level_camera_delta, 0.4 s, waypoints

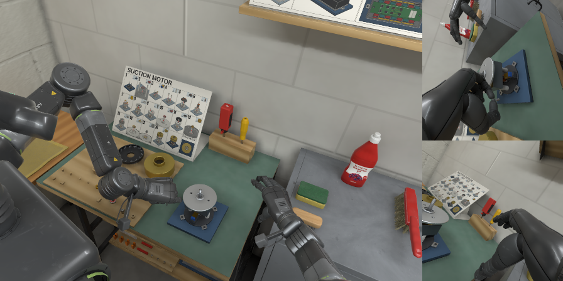R 194 716 579, -23 76 61, -16 -64 75, 96, tips 15 -12 123, 21 106 124, 4 106 125, -13 107 122, -28 104 102. L -87 760 593, 7 88 47, -99 10 -3, 0, tips 18 -36 106, 19 -55 108, 7 -45 64, -10 -42 57, -22 -41 52. Base. Camera 868, 4 64 77, 100 -7 0

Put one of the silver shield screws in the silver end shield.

R500500500t500500500r500500500 L536481518527550484500t500497499i501504497m500500500r500501500l500500500 B500500500
